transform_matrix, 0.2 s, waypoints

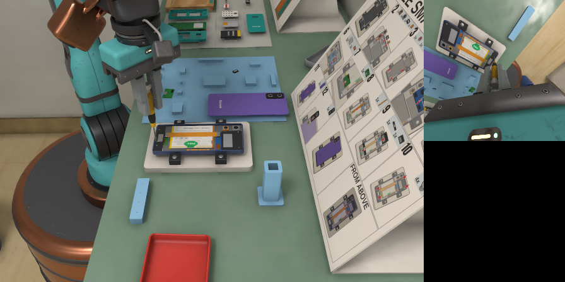R 376 -248 979, 0 0 -100, -41 -91 0, 15. Camera 679 -702 1364, -30 69 -66, 93 37 -3
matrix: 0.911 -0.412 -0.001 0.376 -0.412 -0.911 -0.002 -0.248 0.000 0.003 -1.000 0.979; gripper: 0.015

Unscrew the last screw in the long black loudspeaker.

matrix: 0.911 -0.412 -0.001 0.376 -0.412 -0.911 -0.002 -0.248 0.000 0.003 -1.000 0.975; gripper: 0.000
